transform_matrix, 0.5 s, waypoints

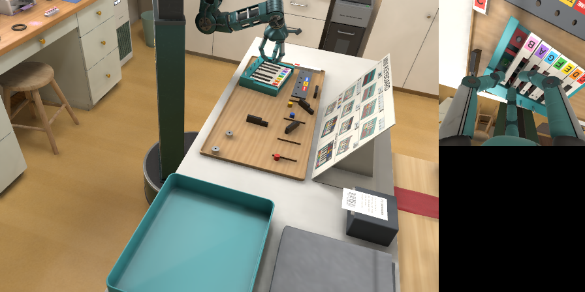R 310 -30 859, 2 3 -100, -59 -80 -3, 29, tips 0 -23 153, 20 12 153, -20 12 153. Base. Camera -197 -1381 1575, 17 74 -65, 98 -17 7
matrix: 0.804 -0.594 0.024 0.310 -0.594 -0.804 0.026 -0.030 0.004 -0.035 -0.999 0.859; gripper: 0.029; thumb: 0.000 -0.023 0.153; index: 0.020 0.012 0.153; middle: -0.020 0.012 0.153
base: 0.000 0.000 0.000

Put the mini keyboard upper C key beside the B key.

matrix: 0.804 -0.594 0.023 0.310 -0.595 -0.803 0.027 -0.030 0.002 -0.035 -0.999 0.953; gripper: 0.030
